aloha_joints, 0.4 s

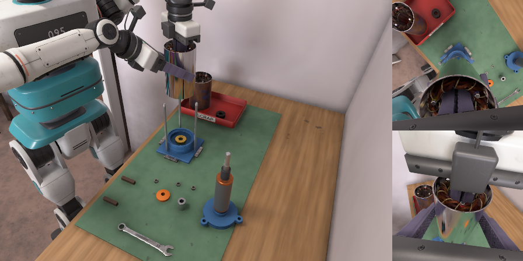R joints 101 13 -89 106 -102 40 30, 412 213 324, 22 78 -59, 96 -27 0, 91. L joints 139 43 -122 107 -56 85 126, 412 213 309, 0 -1 -100, 96 -29 0, 3. Torso joints 385. Base. Camera 925 -343 737, -47 59 -65, 77 64 2
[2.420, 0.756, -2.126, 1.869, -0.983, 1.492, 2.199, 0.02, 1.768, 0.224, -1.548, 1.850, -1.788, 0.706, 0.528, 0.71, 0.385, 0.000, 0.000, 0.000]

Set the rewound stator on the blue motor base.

[2.420, 0.763, -2.128, 1.894, -0.997, 1.481, 2.215, 0.11, 1.761, 0.237, -1.549, 1.872, -1.814, 0.698, 0.547, 0.63, 0.386, 0.000, 0.000, 0.000]
